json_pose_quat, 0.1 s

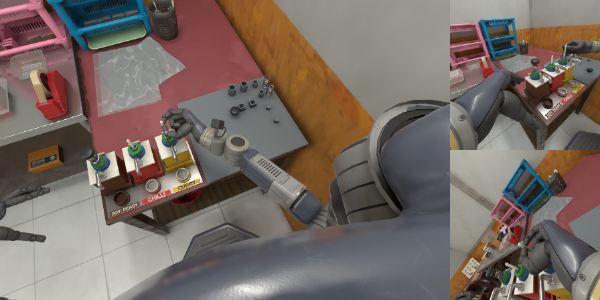R 482 27 215, 24 97 -6, 97 -24 -4, 0, tips 17 36 106, 19 54 108, 6 43 67, -10 42 60, -22 41 55. L 349 374 192, 4 -61 -79, -92 28 -26, 96, tips 15 12 123, 21 -106 124, 4 -106 125, -13 -107 122, -28 -104 102. Base. Head -22 64. Camera 89 -21 763, 41 -16 -90, -37 -93 0
{"right": {"position": [0.482, 0.027, 0.215], "rotation": [0.432, -0.582, -0.439, -0.531], "gripper": 0.000, "thumb": [0.017, 0.036, 0.106], "index": [0.019, 0.054, 0.108], "middle": [0.006, 0.043, 0.067], "ring": [-0.010, 0.042, 0.060], "little": [-0.022, 0.041, 0.055]}, "left": {"position": [0.349, 0.374, 0.192], "rotation": [0.165, 0.530, -0.784, 0.278], "gripper": 0.096, "thumb": [0.015, 0.012, 0.123], "index": [0.021, -0.106, 0.124], "middle": [0.004, -0.106, 0.125], "ring": [-0.013, -0.107, 0.122], "little": [-0.028, -0.104, 0.102]}, "base": [0.000, 0.000, 0.000], "head": [-0.377, 1.118]}

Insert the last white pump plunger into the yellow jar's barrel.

{"right": {"position": [0.482, 0.027, 0.190], "rotation": [0.432, -0.582, -0.440, -0.530], "thumb": [0.018, 0.038, 0.105], "index": [0.020, 0.050, 0.106], "middle": [0.006, 0.044, 0.067], "ring": [-0.009, 0.042, 0.059], "little": [-0.021, 0.041, 0.055]}}
